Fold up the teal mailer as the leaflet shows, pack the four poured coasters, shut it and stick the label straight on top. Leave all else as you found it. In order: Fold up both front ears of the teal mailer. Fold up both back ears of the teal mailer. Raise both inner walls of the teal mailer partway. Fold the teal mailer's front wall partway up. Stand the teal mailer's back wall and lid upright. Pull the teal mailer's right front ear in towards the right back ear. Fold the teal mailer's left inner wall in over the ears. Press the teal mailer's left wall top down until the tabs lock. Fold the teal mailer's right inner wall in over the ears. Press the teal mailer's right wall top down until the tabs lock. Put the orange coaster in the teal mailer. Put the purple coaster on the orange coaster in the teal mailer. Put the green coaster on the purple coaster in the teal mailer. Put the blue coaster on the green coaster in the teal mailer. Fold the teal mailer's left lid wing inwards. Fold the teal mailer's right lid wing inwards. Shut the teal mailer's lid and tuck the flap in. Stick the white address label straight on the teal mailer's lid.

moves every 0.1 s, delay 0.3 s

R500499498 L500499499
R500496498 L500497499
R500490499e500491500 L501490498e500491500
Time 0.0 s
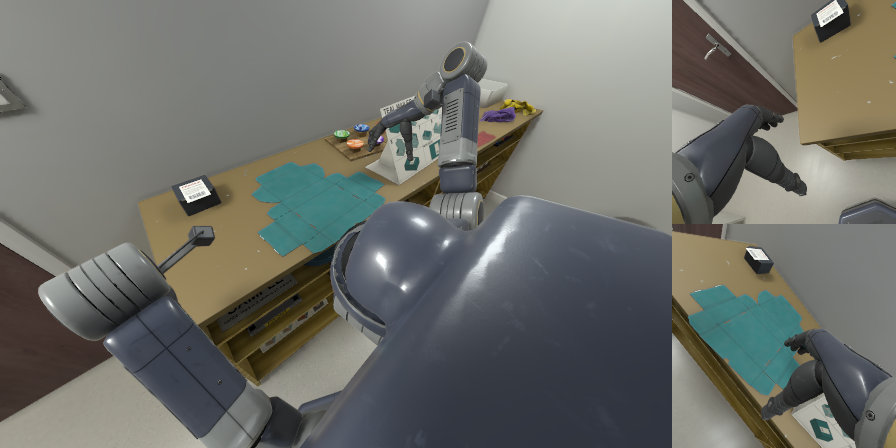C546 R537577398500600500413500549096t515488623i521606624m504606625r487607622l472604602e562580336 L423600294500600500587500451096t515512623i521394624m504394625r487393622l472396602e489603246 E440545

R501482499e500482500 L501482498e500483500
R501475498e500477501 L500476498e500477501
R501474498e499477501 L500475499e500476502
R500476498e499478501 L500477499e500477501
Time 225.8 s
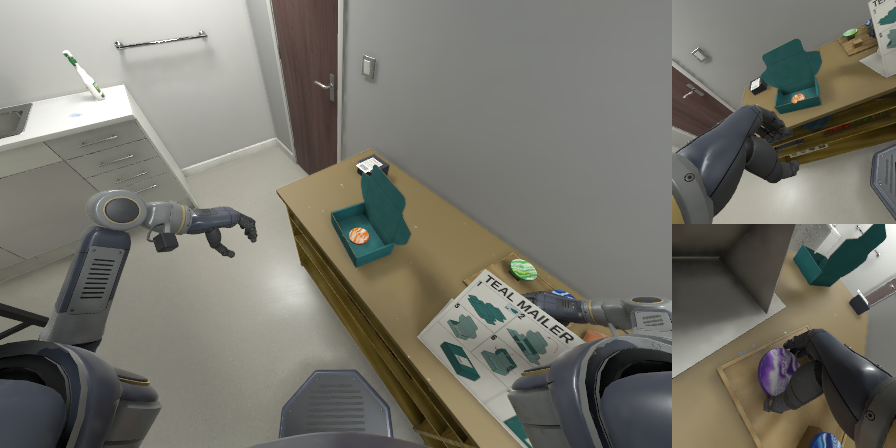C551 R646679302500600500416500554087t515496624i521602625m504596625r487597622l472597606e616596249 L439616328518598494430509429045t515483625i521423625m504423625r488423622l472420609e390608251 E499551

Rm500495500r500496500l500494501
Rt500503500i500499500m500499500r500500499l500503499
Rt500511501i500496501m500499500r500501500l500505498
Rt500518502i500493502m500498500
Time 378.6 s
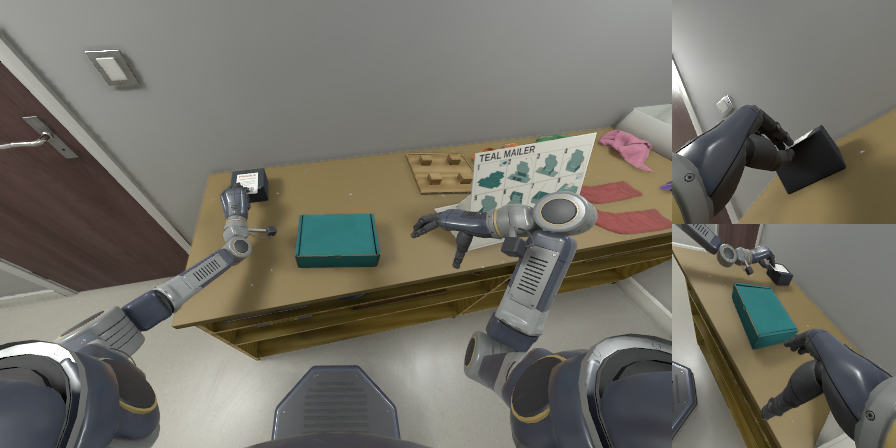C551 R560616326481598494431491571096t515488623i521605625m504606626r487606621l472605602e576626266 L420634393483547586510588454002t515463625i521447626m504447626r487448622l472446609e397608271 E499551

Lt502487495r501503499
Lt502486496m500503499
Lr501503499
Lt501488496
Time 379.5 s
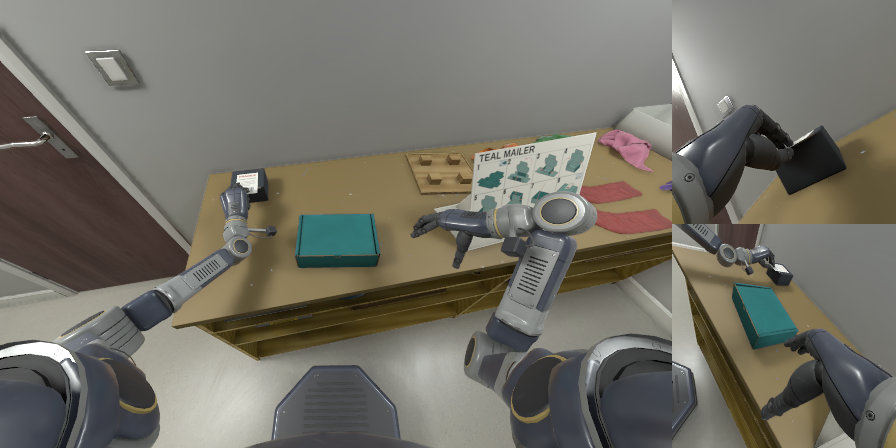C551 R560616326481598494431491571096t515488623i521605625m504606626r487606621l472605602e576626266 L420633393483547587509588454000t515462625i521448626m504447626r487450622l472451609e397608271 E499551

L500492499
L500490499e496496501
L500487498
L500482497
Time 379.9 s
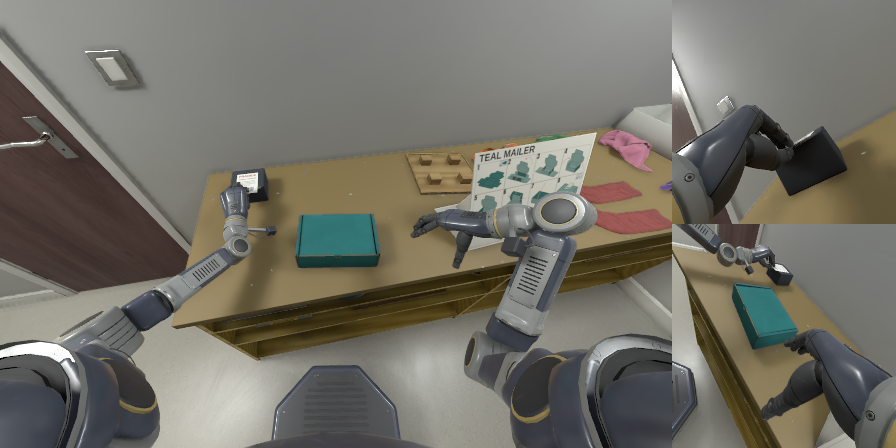C551 R560616326481598494431491571096t515488623i521605625m504606626r487606621l472605602e576626266 L420633393483547587510588454000t515461624i521449626m505448625r487450622l472451609e397608271 E499551

L500477496
L501472495e492494496
L502466491e490492494
L502462487e489491491
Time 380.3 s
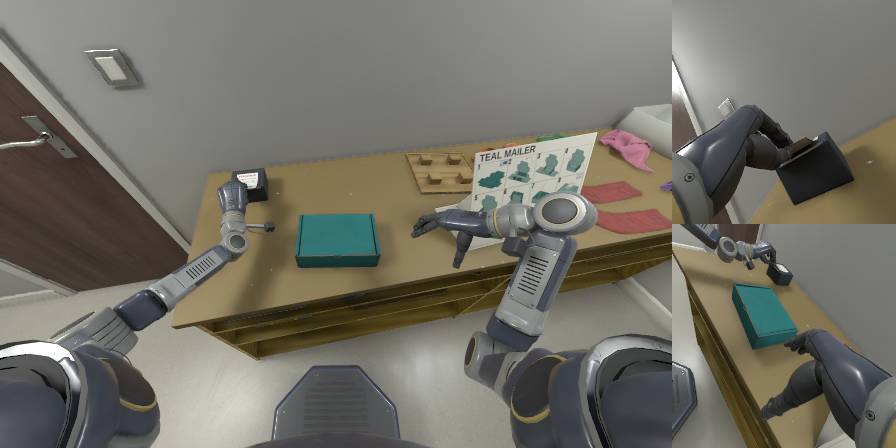C551 R560616326481598494431491571096t515488623i521605625m504606626r487606621l472605602e576626266 L420626393483547586510588454000t515460624i521449626m505448625r488452621l472451609e394606269 E499551

L503462481e488491488
L504466478
L503479485
hold
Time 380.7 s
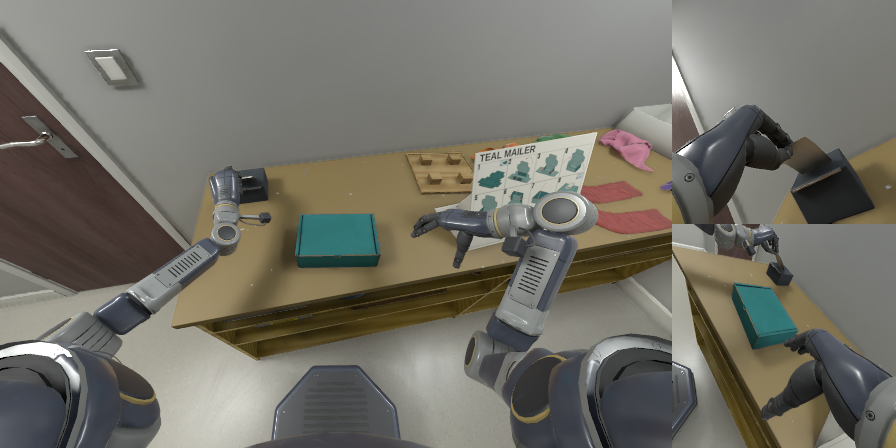C551 R560616326481598494430491571096t515488623i521605625m504606626r487606621l472605602e576626266 L421613389483547586510588454000t515460624i521449626m505448625r488453621l472451609e391603266 E499551

L500499499
hold
B499499500
B492495500
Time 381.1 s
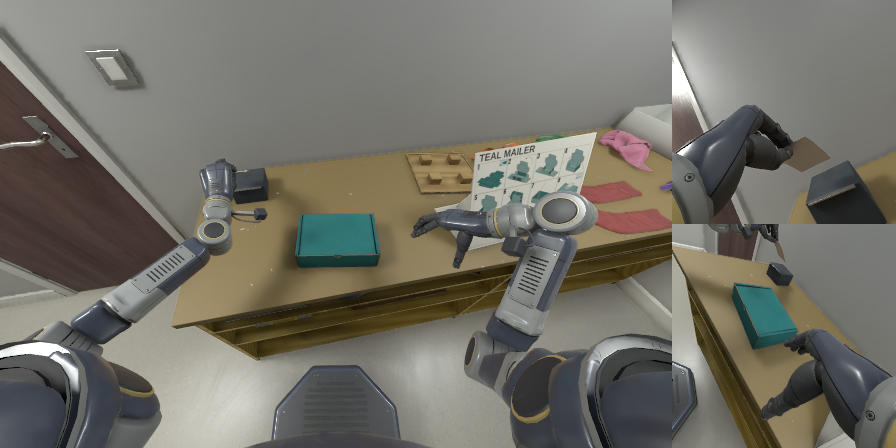C551 R560616326481598494431491571096t515488623i521605625m504606626r487606621l472605602e576626266 L422604384483547586510588454000t515460624i521449626m505448625r488453621l472451609e388601263 E499551

B479488501
B467480502
B461476503
B462477502
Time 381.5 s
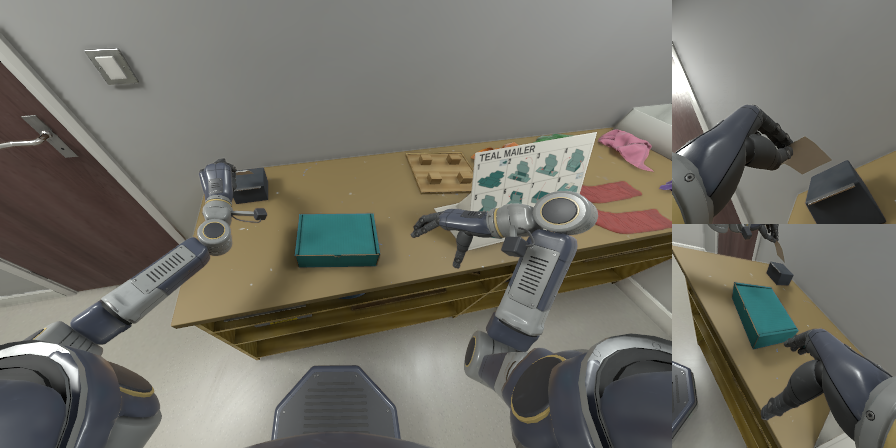C551 R560616325482598494430491571096t515488623i521605625m504606626r487606621l472605602e577626265 L422604383483548586510588453000t515460624i521449626m505448625r488453621l472451609e388601261 E499551

B470482501
B485491501
hold
hold
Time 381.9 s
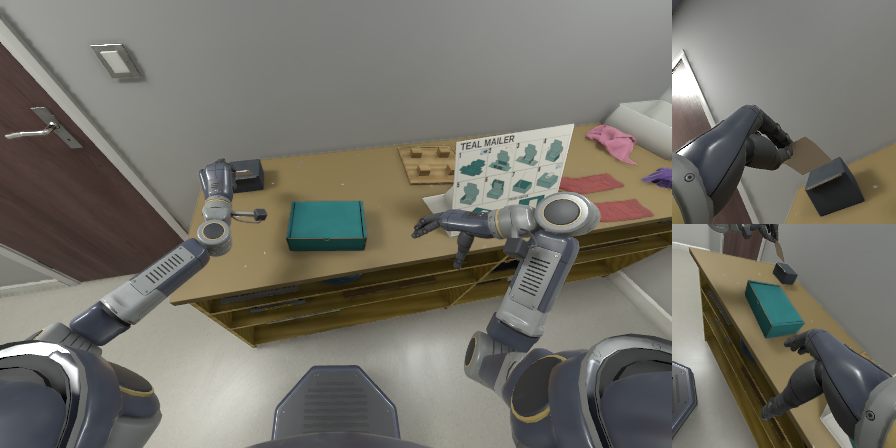C551 R560615326481598495431491571096t515488623i521605625m504606626r487606621l472605602e575627267 L422603383483547587510588454000t515460624i521449626m505448625r488453621l472451609e387601263 E499551

hold
hold
hold
hold
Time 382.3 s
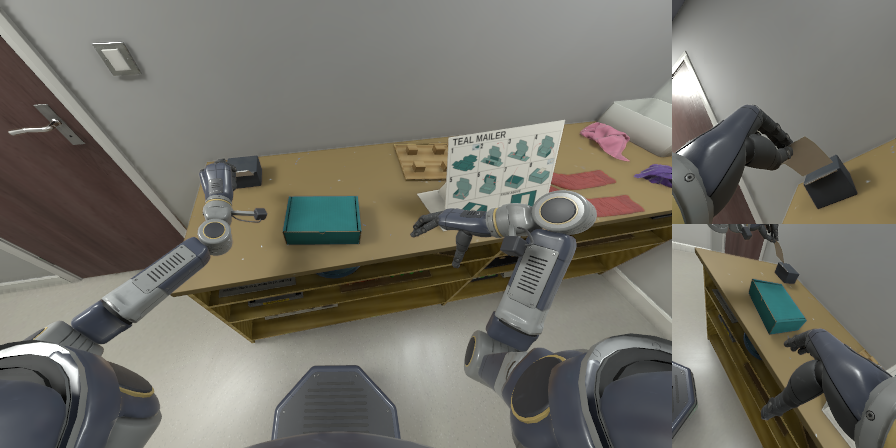C551 R560616326482598494431491571096t515488623i521605625m504606626r487606621l472605602e576626266 L422604384483547586510588454000t515460624i521449626m505448625r488453621l472451609e388601262 E499551

L500500500
hold
hold
R490500514501495498500e510493509 L520500494500501500500
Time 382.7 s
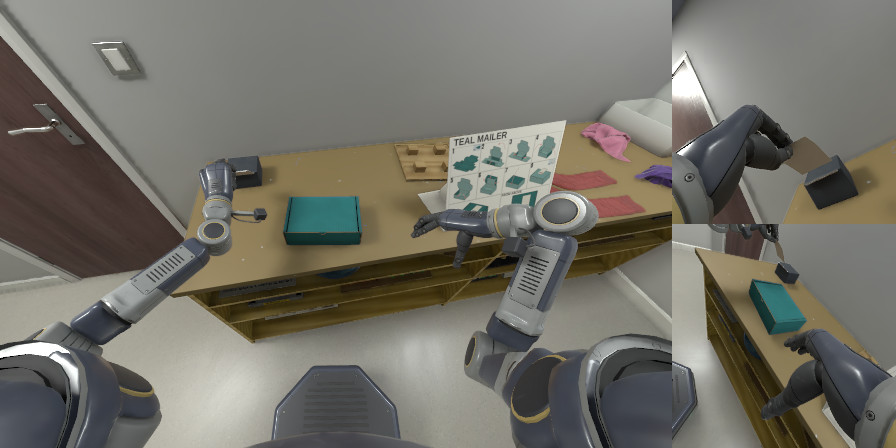C551 R560615326481598494431491571096t515488623i521605625m504606626r487606621l472605602e576626266 L422604384483547587510588454000t515460624i521449626m505448625r488453621l472451609e387601263 E499551

R480500528501490495500e519485518 L540500488500502500500
R476501534501488494500e520481525 L549501487500503500500
R475501535502488495500e512480529 L549502488
R474501535502488495500 L548501488500502500500
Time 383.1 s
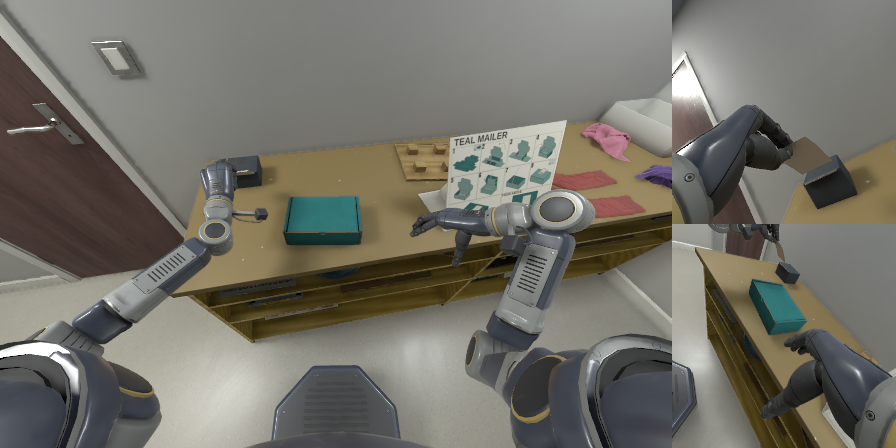C551 R558615328483598494428492569096t515488623i521605625m504606626r487606621l472605602e578625267 L425604383483547587510588454000t515460624i521449626m505448625r488453621l472451609e388602263 E499551

R474500534502488494500 L547500487500503500500
R475500534502488494500 L546501487501503500500e520510517
R475500534502488495500 L546501487501502500500e522509519
R475500534502488495500 L547501487500502500500e525509519
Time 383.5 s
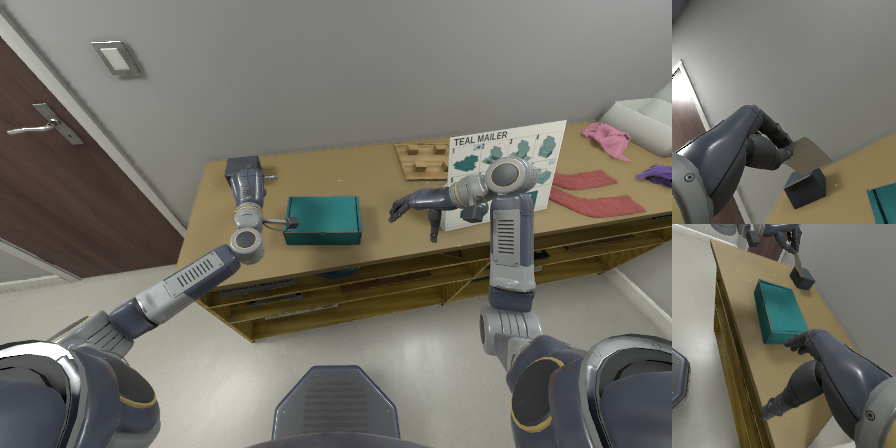C551 R548616343492599493417498555096t515488623i521605625m504606626r487606621l472605602e583617279 L446605378486548587508588453000t515460624i521449626m505448625r488453621l472451609e395607269 E499551

R475500534502488495500 L547501488500503500500e527509518
R475500534502488494500 L547502488500503500500e529508518
R477500531502489495500 L546502487500503500500e530507518
R486500519502493497500 L544504487e530505516
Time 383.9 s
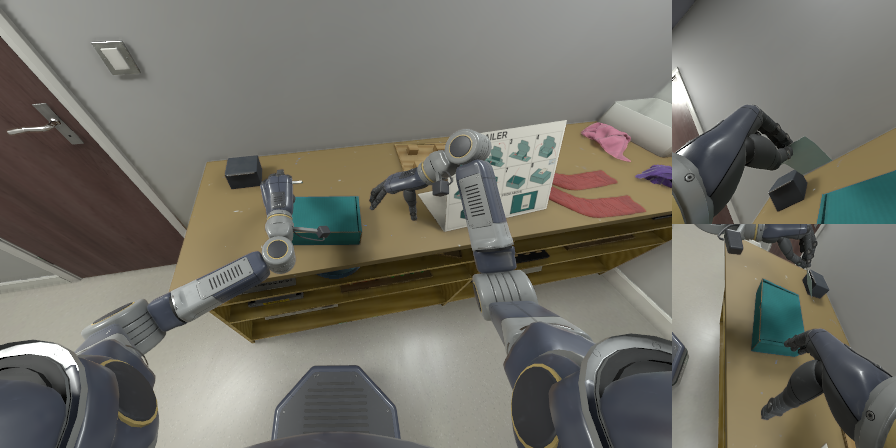C551 R536617361503600495407505537096t515488623i521605625m504606626r487606621l472605602e579603297 L469606372490547588506588453000t515460624i521449626m505448625r488453621l472451609e408612278 E499551

R495500505 L538508489500502500500e527504513
L524514493
L510519496t502491497i500507497m499502500
L501513499
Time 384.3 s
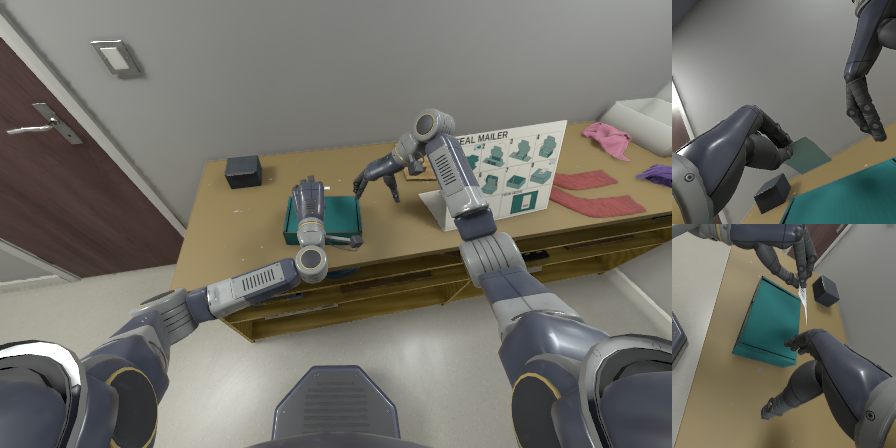C551 R529617371510599497404511525096t515488623i521605625m504606626r487606621l472605602e574596305 L487607368493547588505588453000t515460624i521449626m505448625r488453621l472451609e418614283 E499551

R499499499
L499500499
hold
L500499499
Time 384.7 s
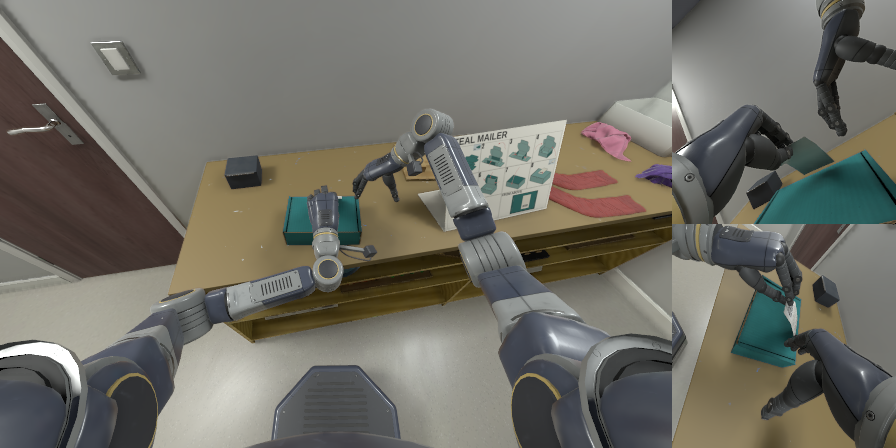C551 R529617372510599498404510525096t515488623i521605625m504606626r487606621l472605602e574596305 L493613366494547588504588453000t515460624i522449626m504447626r488453621l472451609e422616284 E499551

R497499499 L499500501500498500500
R494500500 L499501501500496499500
R490500502 L499504498
R486499503 L500507494
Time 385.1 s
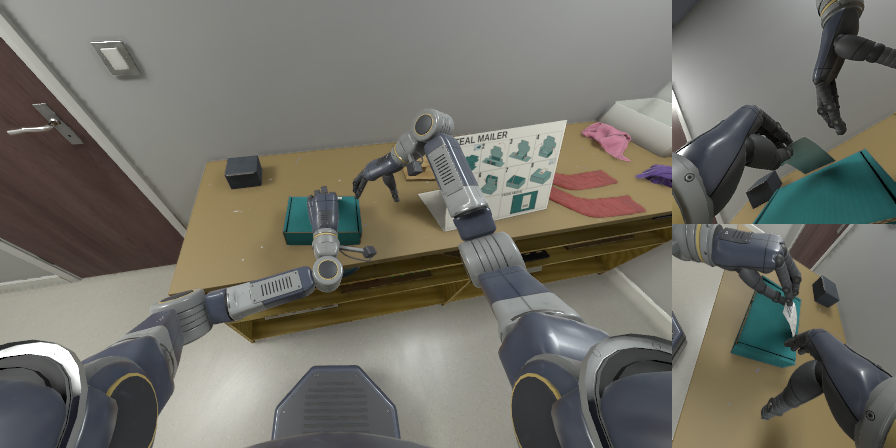C551 R529617372510599498404510525096t515488623i521605625m504606626r487606621l472605602e573596305 L493613366494547588504588453000t515460624i522449625m503447626r488453621l472451609e423617284 E499551

R480499504 L499509491
R475499504 L499511490i499506498m501503498
R473502503 L500513489e500502496
R474504503 L500515490
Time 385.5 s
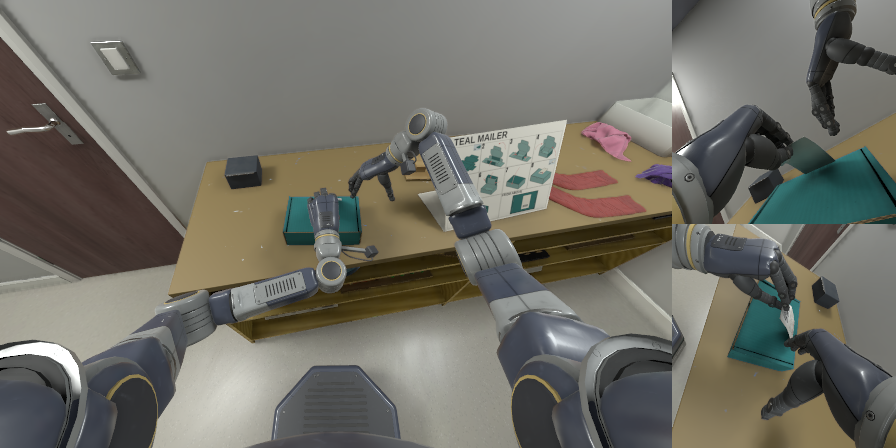C551 R525617373510599498404510525096t515488623i521605625m504606626r487606621l472605602e571595306 L493615366491547588506588453000t515460624i522449625m503447626r488453621l472451609e424618283 E499551

R477507503 L500516491498500500500
R480510501500500500500 L500516493494500500500
R484513500 L500514495492500500500
R489515499 L500512496492500500500
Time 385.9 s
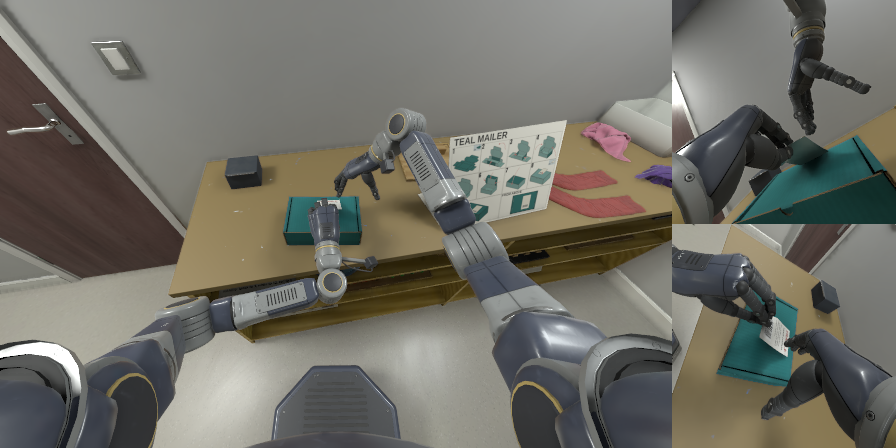C551 R514618375510599497404510525096t515488623i521605625m504606626r487606621l472605602e565593309 L493621362491547588506588453000t515460624i522449626m504447625r488453621l472451609e424619281 E499551

R495515498 L500509497493500500500
R499515499 L500506498494500500500
R500514499 L500504499
R500512499 Le500498504
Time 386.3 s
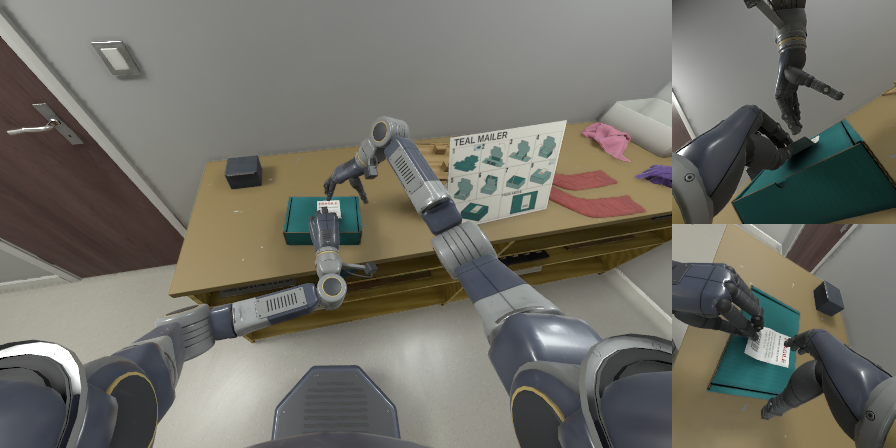C551 R507624375510599497404511524096t515488623i521605625m504606626r487606621l472605602e561594309 L493628359491556582507583444000t515460624i522449626m504447625r488452621l472451609e424621278 E499551

R500510499
R501508499 Lt501491497r500503498
R501501498m500501500
R501495495
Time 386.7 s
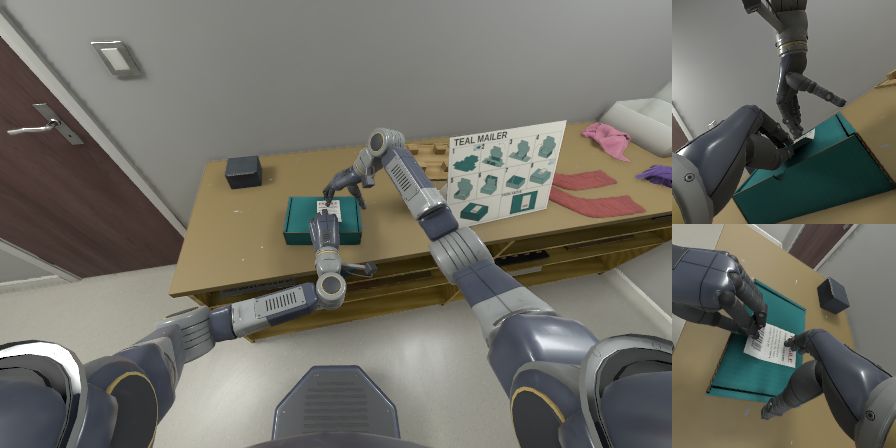C551 R506630375510599497404510525096t515488623i521605625m504606626r487606621l472605602e560597308 L493630359491560579506580440000t515460624i522449626m504448625r488451622l472451609e424621278 E499551

R500492487
R500493479e510508493
R500499480
R500506486
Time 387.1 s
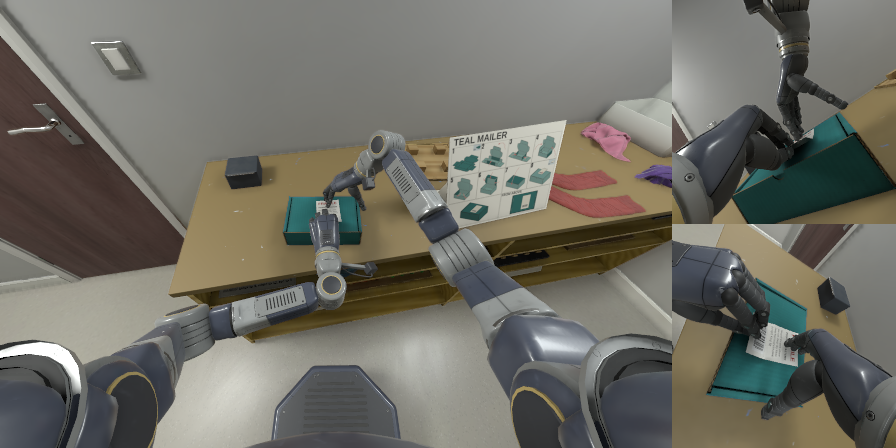C551 R506630375510600497404510525096t515488623i521605625m504607625r487606621l472605602e561598307 L493630359491560579506580440000t515460624i522449626m504448625r487452621l472451609e424621278 E499551

R500510493
R500509497
R501507498
hold
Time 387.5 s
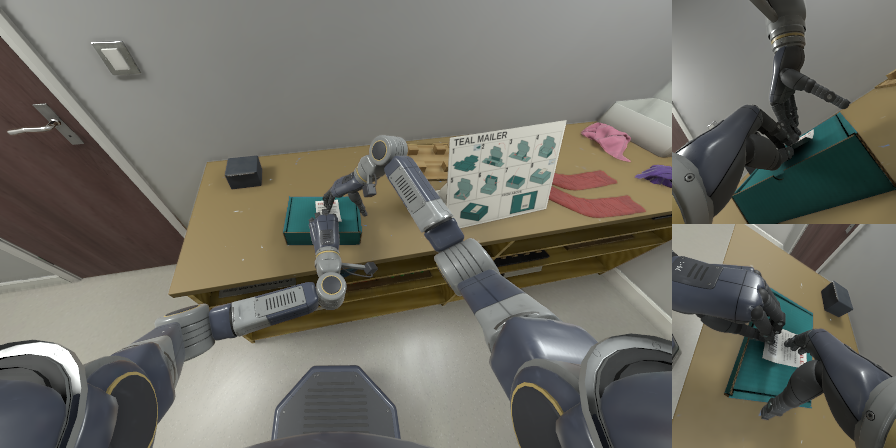C551 R506630368510599498404510525096t515488623i521605625m504607625r487606621l472605602e564602304 L493630359491560579506580440000t515460624i522449626m504448625r487452621l472451609e424621278 E499551

R500506499
R500506499
Rm501500501
hold
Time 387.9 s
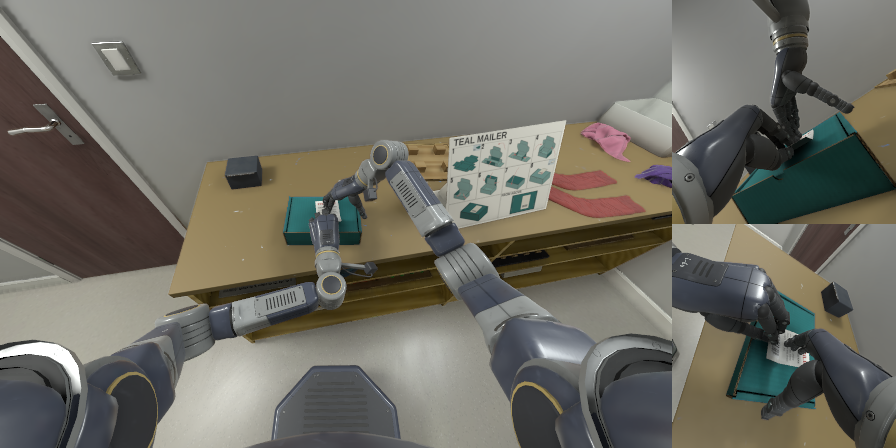C551 R506631368508600498404508525096t515488623i521605625m504607624r487606621l472605602e564603303 L493630359491560579506580440000t515460624i522449626m504448625r487452621l472451609e424621278 E499551

Rm501500502 Lt500491497r501502499
hold
Rm500500502
hold
R501502498
R503496499
R509491500 L500498500499500499500
R518490500m500499500 L499498500497500499500
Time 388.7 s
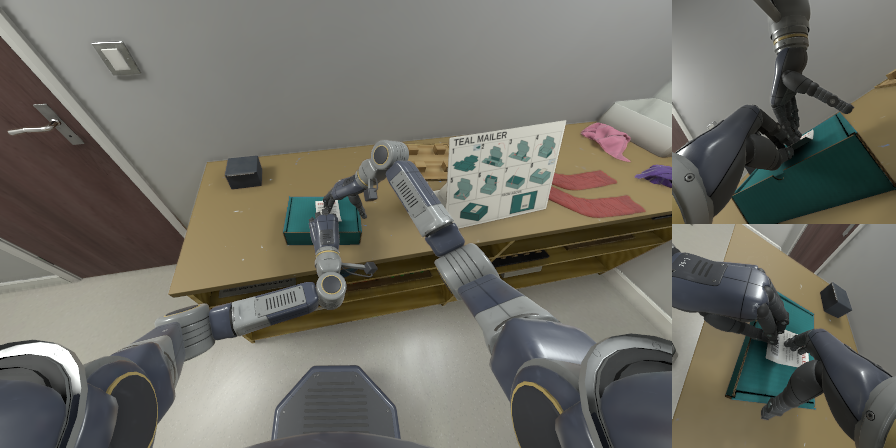C551 R506631368508600499403508525096t515488623i521605625m504606625r487606621l472605602e564603303 L493630359491560579506580440000t515460624i522449626m504448625r488451621l472451609e424621278 E499551

R524493500m500500499 L499497501495500499500
R526499499 L499496502493499500500
R521503498 L499496503491499499500
R514507497 L499496503491500499500
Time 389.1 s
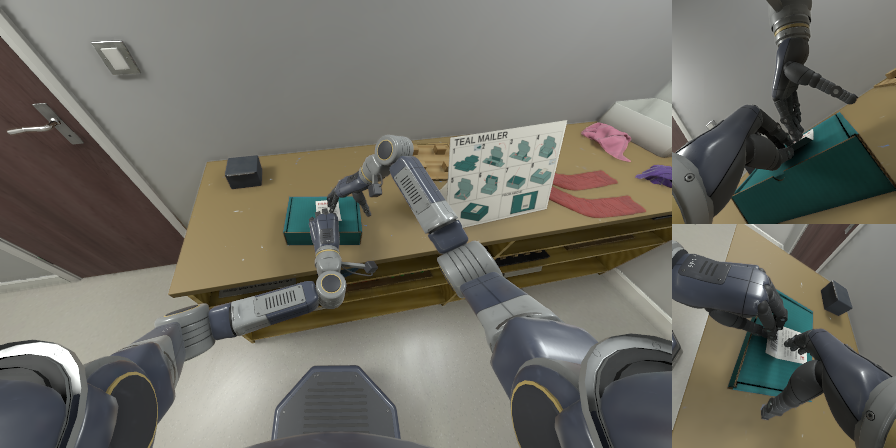C551 R510628367510599497404510525096t515488623i521605625m504606626r487606621l472605602e566602303 L493630359492562578507578438000t515461624i522449626m504448625r488451621l472451609e424621278 E499551

R507509498 L499496503492500499500
R503510499 L499497502494500499500
R500508499 L500498500496500499500t499490497m500501500
hold
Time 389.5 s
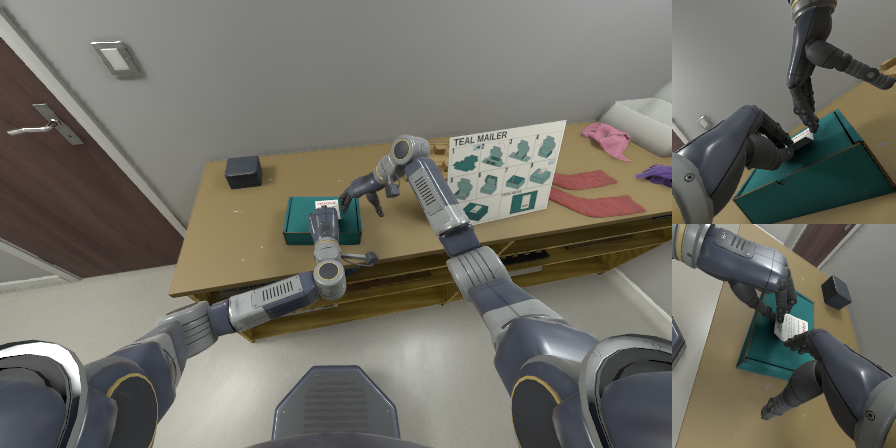C551 R519630367510599497404510525096t515488623i521605625m504606626r487606621l472605602e570604301 L493629360492571570508570429000t515460624i522449626m504448625r488452621l472451609e425621279 E499551

R500506499 L499499500
R500506499 L499498501
hold
Rm499500501 L500498500
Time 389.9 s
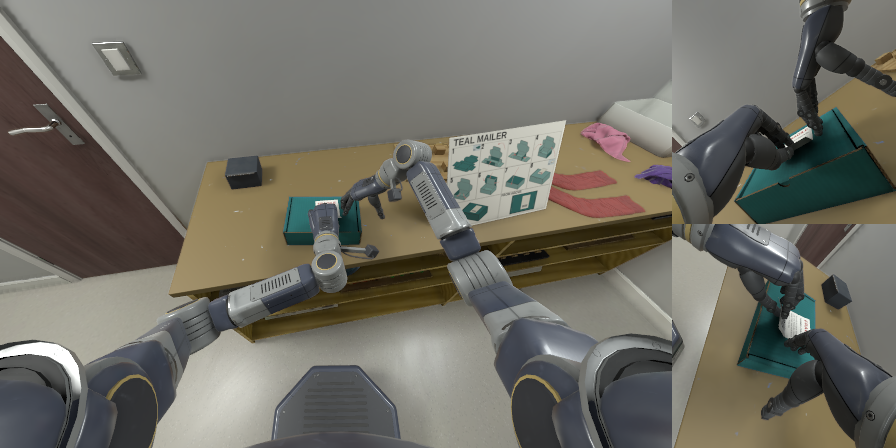C551 R520631368509600498403509525096t515488623i521605625m504606625r487606621l472605602e570605300 L493628361493576565509565425000t515460624i522449626m504448625r488452621l472451609e425620281 E499551

hold
hold
L499500499t500491496i499507497r500499501
hold
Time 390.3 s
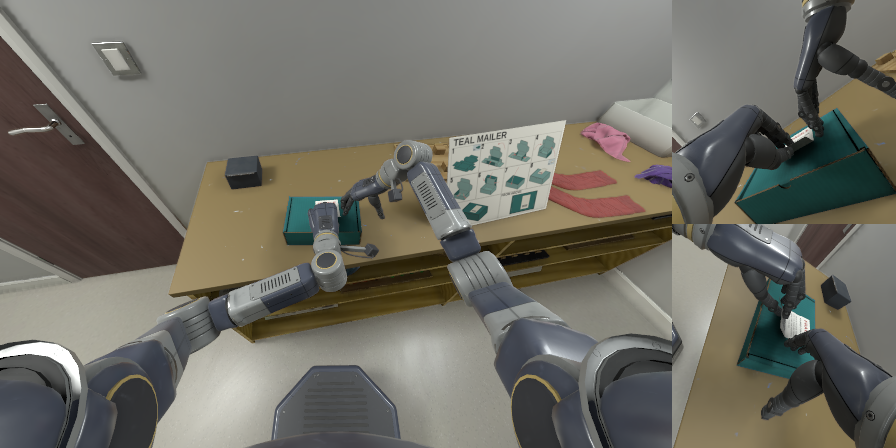C551 R520631368508600499403508525096t515488623i521605625m504606625r487606621l472605602e570605300 L493628361493576565509565425000t515460624i522449626m504448625r488453620l472451609e425620281 E499551

hold
hold
Rm499501502
L498500500
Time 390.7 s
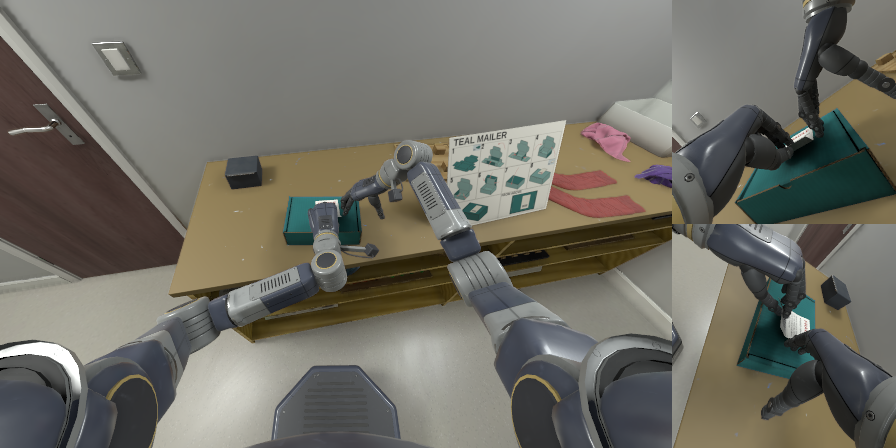C551 R520631368508600499403508525096t515488623i521605625m504606625r487606621l472605602e570605300 L493627361493576565509565425000t515460624i522449626m504448625r488452621l472451609e425620281 E499551

hold
hold
Lt500491497m500503498
hold
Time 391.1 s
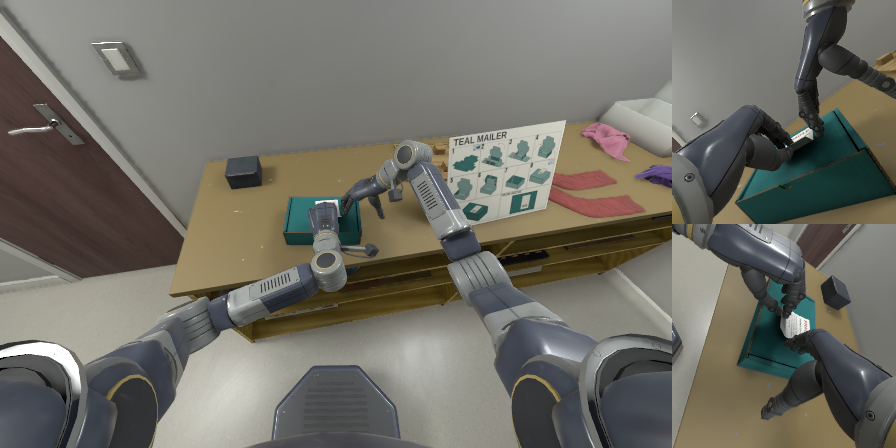C551 R520631368508600499403508524096t515488623i521605625m504606626r487606621l472605602e570605300 L493628361493576565509565425000t515460624i522449626m504448625r488452621l472451609e425620281 E499551

L499499500
Rm499501500 L499496500
L498494501
L498492502
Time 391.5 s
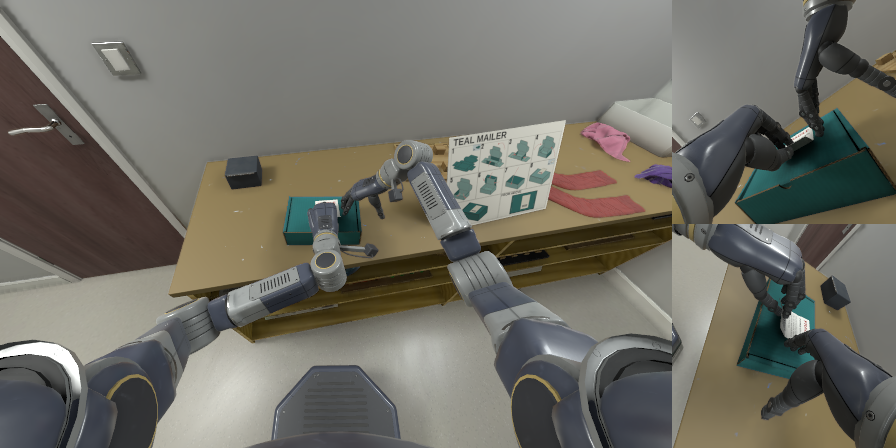C551 R520631368508600499403508524096t515488623i521605625m504606626r487606621l472605602e570605300 L493628361493576565509565425000t515460624i522449626m504448625r488452621l472451609e425620281 E499551

Rm498501500 L498491503
L498492503
L498493503
L498494503e499495507
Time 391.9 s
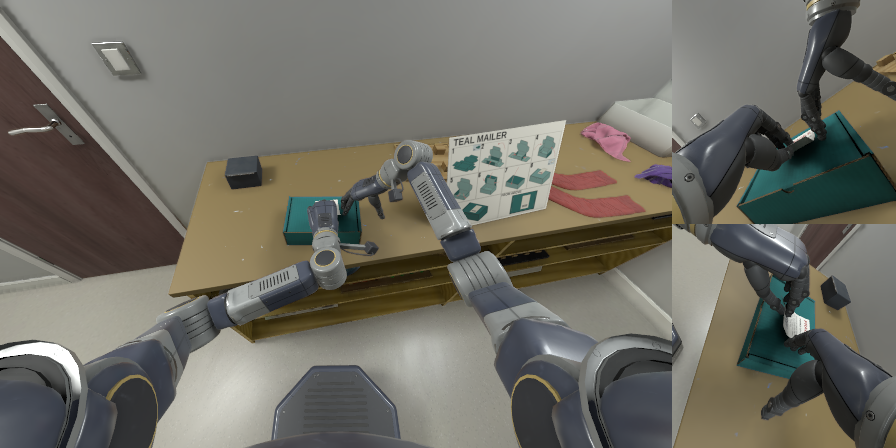C551 R520631368508600499403508524096t515488623i521605625m504606625r487606621l472605602e570605300 L493625362493576565509565425000t515460624i522449626m504448625r488452621l472451609e425619282 E499551

L498494502
Rm499501501 L500496501
L500497500
L500498500
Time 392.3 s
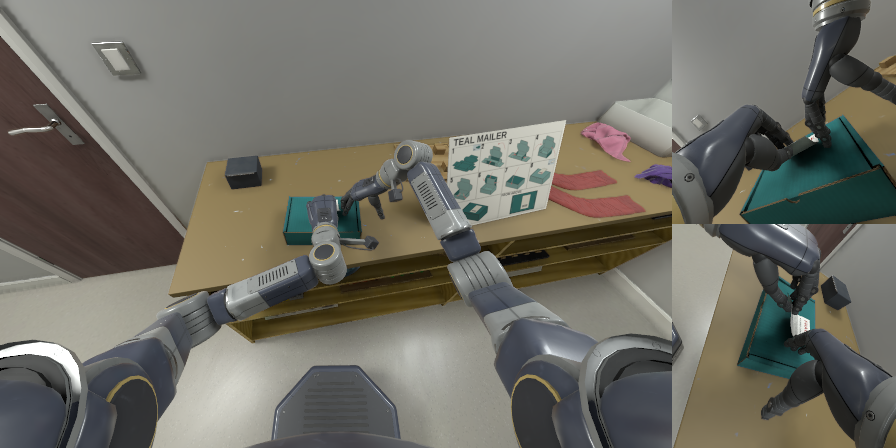C551 R520631368508600499403508524096t515488623i521605625m504606625r487606621l472605602e570605300 L492622364493576565509565425000t515460624i522449625m504448625r488452621l472451609e425618285 E499551

L500498500
hold
Rm499502501
hold
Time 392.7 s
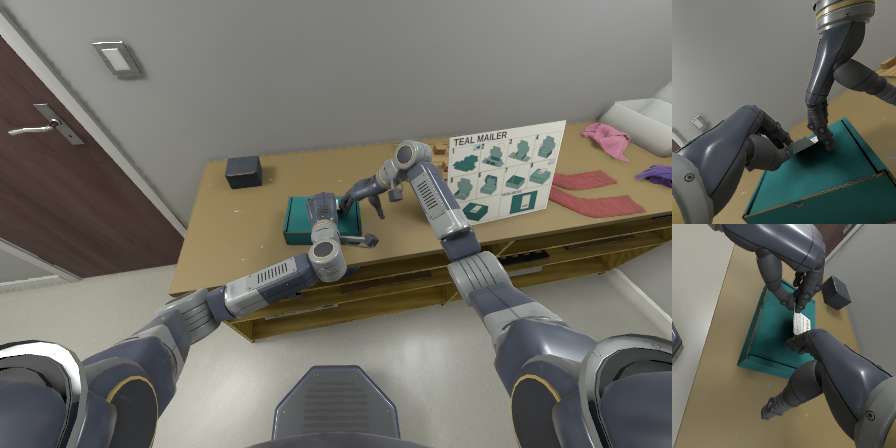C551 R520631368508600499403508524096t515488623i521605625m504606625r487606621l472605602e570605300 L492621364493576565509565425000t515460624i522449625m504448625r488452621l472451609e425617285 E499551

hold
L499500499502502501500
L499501498504504501500
L499502497506505500500
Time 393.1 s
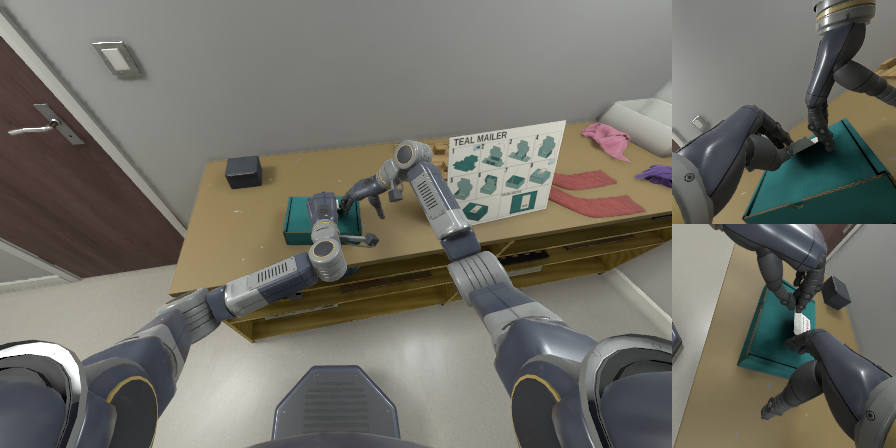C551 R520631368508600499403508524096t515488623i521605625m504606625r487606621l472605602e570605300 L492621364493576565509565425000t515460624i522449625m504448625r488452621l472451609e425617285 E499551

R500505499 L500505495507505500500
R500500500 L500509493507505500500
R499494501m500502501 L500512493506503500500
R497489503 L500514493505502500500
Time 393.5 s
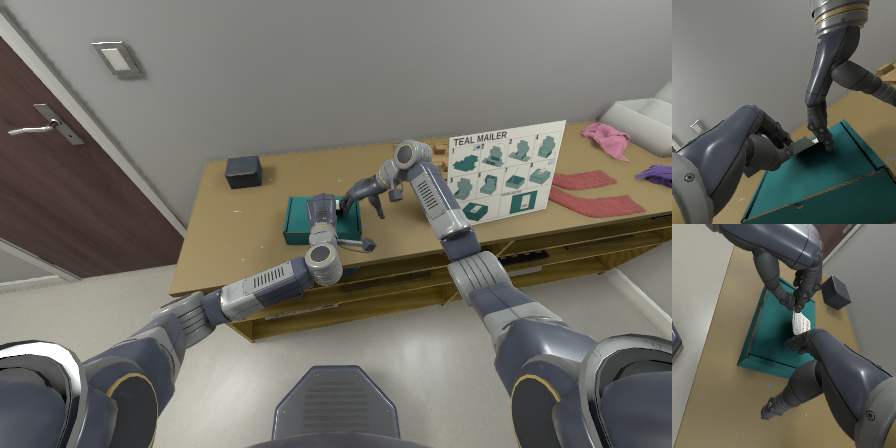C551 R520631368508600499403508524096t515488623i521605625m504606625r487606621l472605602e570605300 L492621363495572569505570428000t515460624i522449625m504448625r488452621l472451609e422618282 E499551

R495486506m501499500 L500514493505501500500
R489487510 L500511494505500500500
R482491512m500498499 L500509496504500500500
R477497512 L500506497502500500500
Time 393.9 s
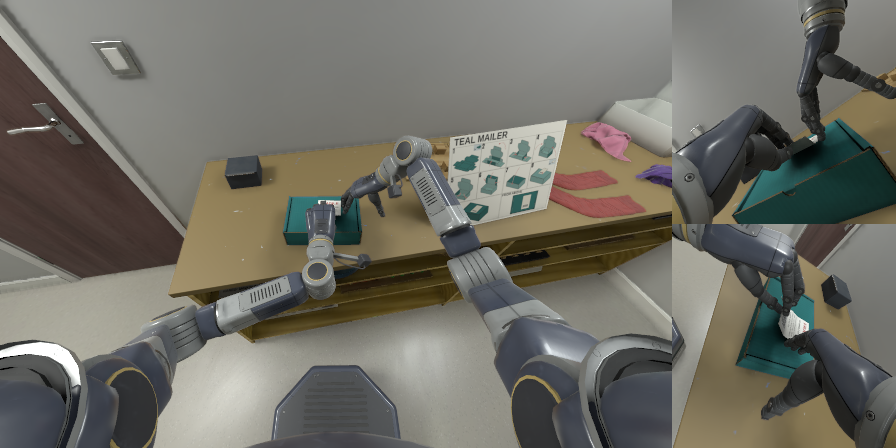C551 R520629368510600497404510524096t515488623i521605625m503608626r487606621l472605602e570603301 L493626360499565576501576435000t515460624i522449625m504448625r488452621l472451609e419620276 E499551

R476502510 L500504498501500500500
R480504507 Lr500502499
R486504503
R492502500
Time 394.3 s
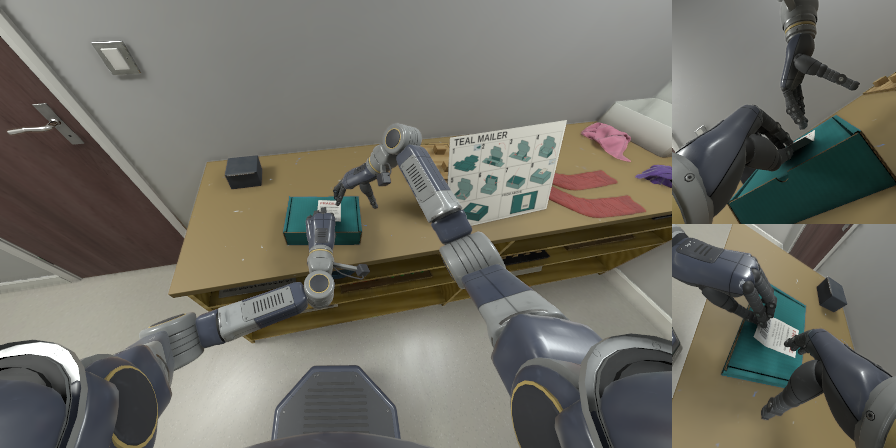C551 R513626373510599497404511524096t515488623i521605625m504606625r487606621l472605602e565597307 L493630359499561579501579439000t514460624i522449625m504448625r488451622l472451609e419622274 E499551

hold
R500500499
hold
R501501499
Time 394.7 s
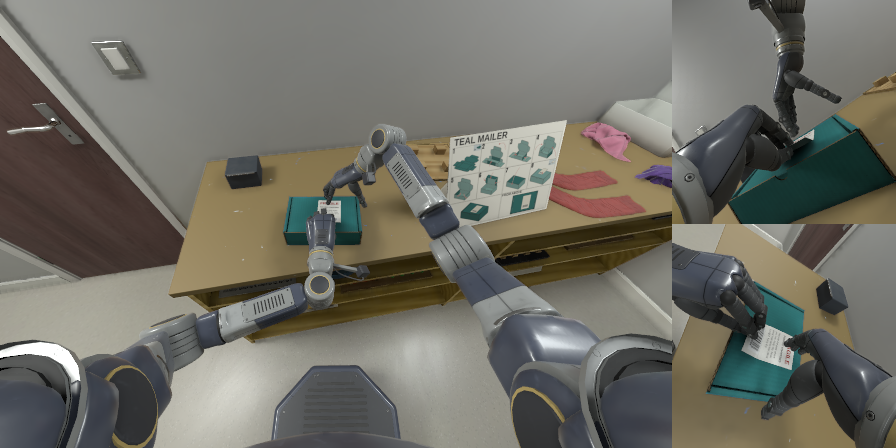C551 R506627375510599497404511525096t515488623i521605625m504606625r487606621l472605602e560596308 L493630359499560580501580440000t514460624i522449625m504448625r487451622l472451609e419622273 E499551

R501505499
R500510498 Lt502491497m500502499r501503498
R500513498
R500513498
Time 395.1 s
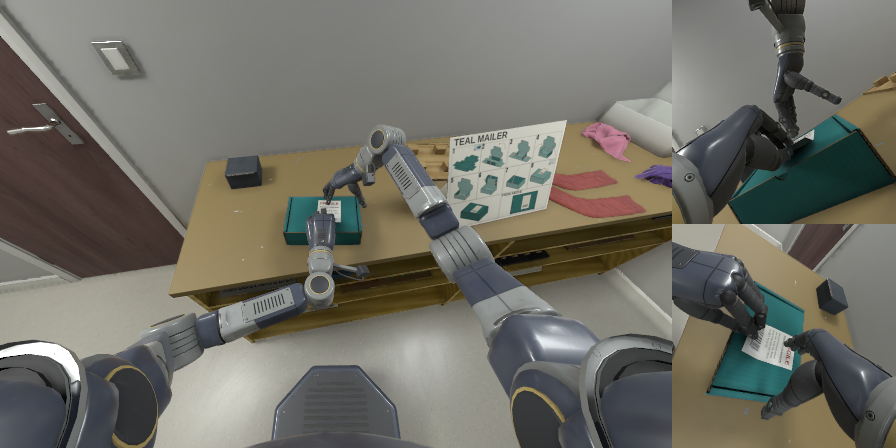C551 R506628375510599497404511525096t515488623i521605625m504606625r487606621l472605602e560596308 L493630359499560580501580440000t514460624i522449625m504448625r487451622l472451609e419622273 E499551

R501511498
R501508499 Lr500501499
R501500498m500502501e502495503
R501493495
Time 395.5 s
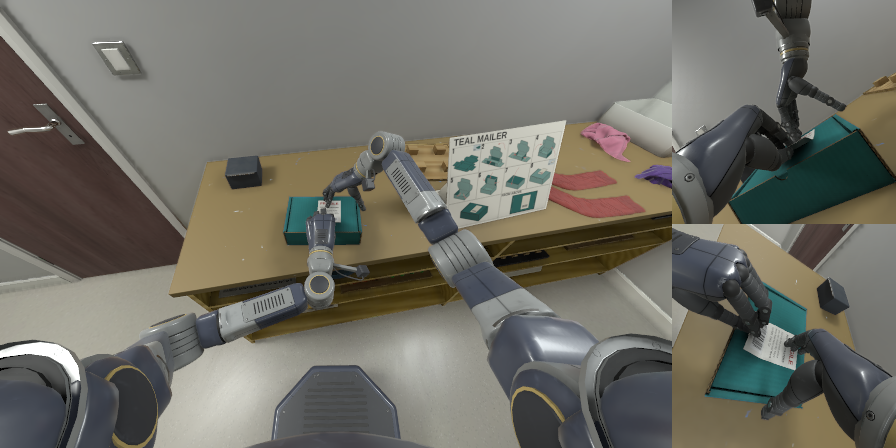C551 R506631376508600499403509525096t515488623i521605625m504605624r487606621l472605602e560598308 L492630359499560580501580440000t515460624i522449625m504448625r488452621l472451609e419622274 E499551

R501491487m501502501
R500492480
R501499480m500499500
R501506485
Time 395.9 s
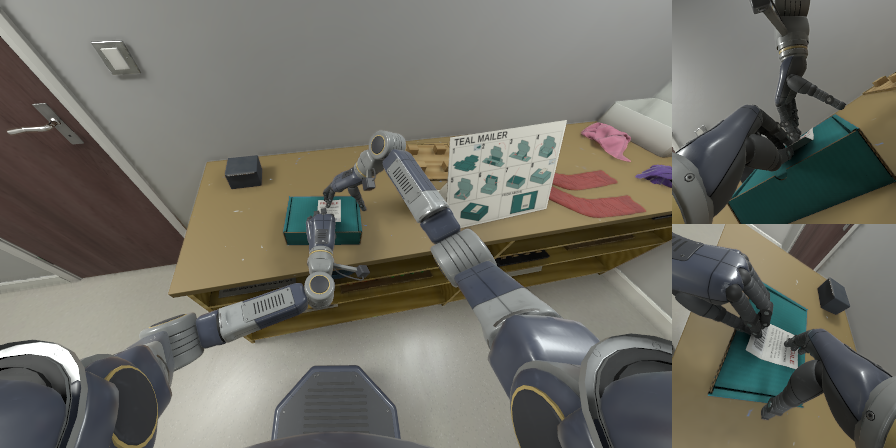C551 R506629374509600498404510525096t515488623i521605625m504607625r487606621l472605602e562597307 L493630359499560580501580440000t515461624i522449625m504448625r488450621l472451609e419622273 E499551

R500511492
R500510497
R501508499
hold
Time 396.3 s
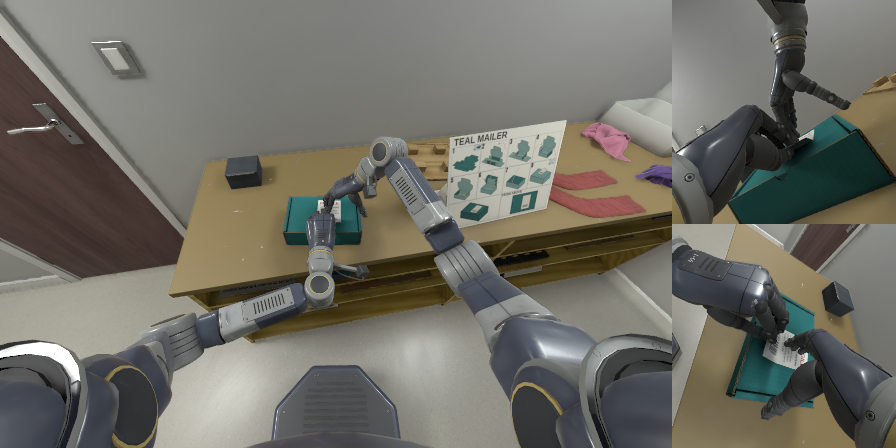C551 R506630367510599498404510525096t515488623i521605625m504606625r487606621l472605602e564602304 L493630359499560580501580440000t515461624i522449625m504448625r488451620l472451609e419622274 E499551

Rm500501501
hold
Lt500493498i499504499m500501500r500502499
R501508499 Lt500498499i500501499m500501500r500501500
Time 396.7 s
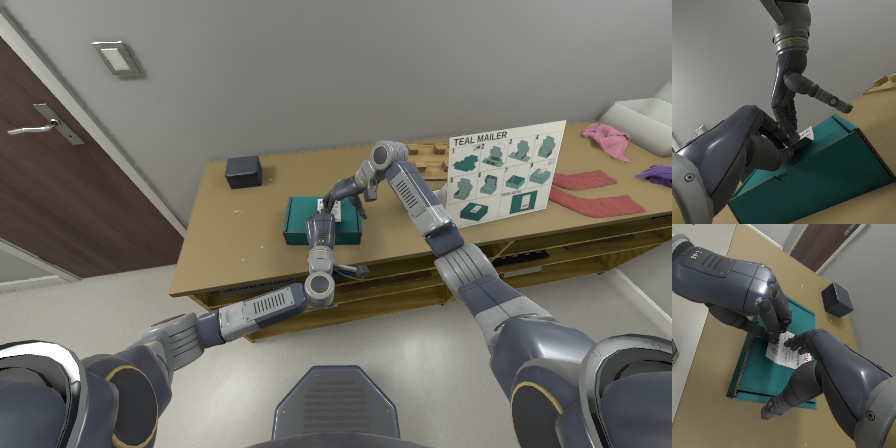C551 R506631367508600499403508525096t515488623i521605625m504606624r487606621l472605602e564604303 L493630360499560580501580440000t515461624i522450625m504448624r488450621l472451609e419622274 E499551

R501511499 L499498500t500501500i500499500m500499500r500499500l500499500
R502512498m499501502 L499497501t500502500i500497500m500497500r500498500l500497500
R502514498 L500497501t500503500i500496500m500496500r500496500l500496500
Rm499501502 L500497500t500504500i500495500m500495500r500495500l500495500
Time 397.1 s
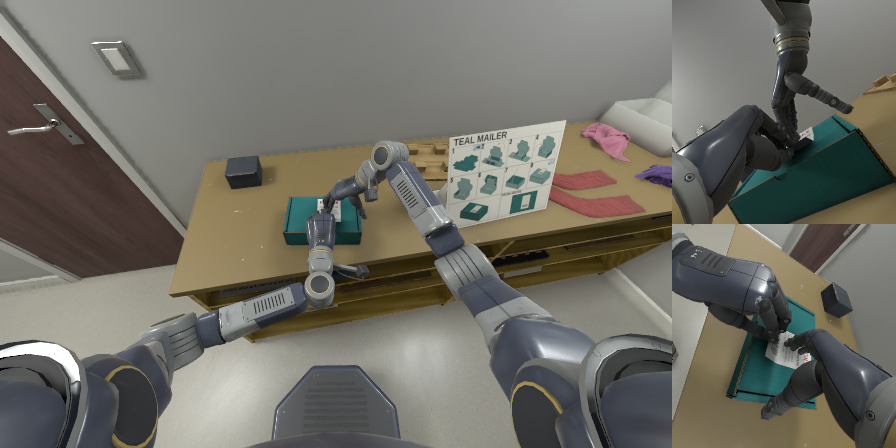C551 R506631368507600499403507525096t515488623i521605625m505606624r487606621l472605602e564604303 L493630360499560580501580440000t515462624i521449625m504449625r487450621l472451609e419622274 E499551

L500497498t500507499i500491500m500492500r500492500l500488500
Rm498502502 L500497495t500506499i500492500r500491501e498499501
L500498493t499505499m500495501
Ll500496500
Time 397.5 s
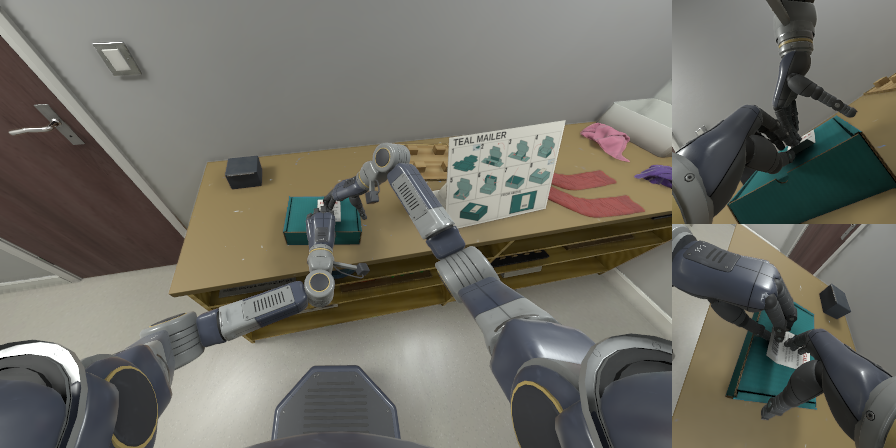C551 R506632368506600500403506525096t515488623i521605625m505606624r487606621l472605602e565605303 L492629360499560580501580440007t515467625i521445625m504444625r487446621l472446609e419622275 E499551

Lr500498500
Rm497503503 Lt498500499
L500498496t498499499
L500499496t499498500
